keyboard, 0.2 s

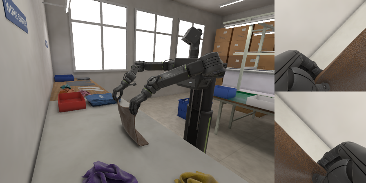R -137 299 934, -10 99 -7, -82 -12 -57, 0, tips 14 37 102, 19 50 105, 4 49 104, -11 45 102, -23 46 92. L -10 300 711, -11 99 -6, 90 12 42, 0, tips 15 -36 103, 18 -48 105, 4 -48 105, -10 -43 102, -23 -45 92. Base. Camera 514, 1 24 97, 100 -3 0

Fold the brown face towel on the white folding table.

R> a19 f47 s11 i2 l3 L> a20 f47 s12 i1 l2
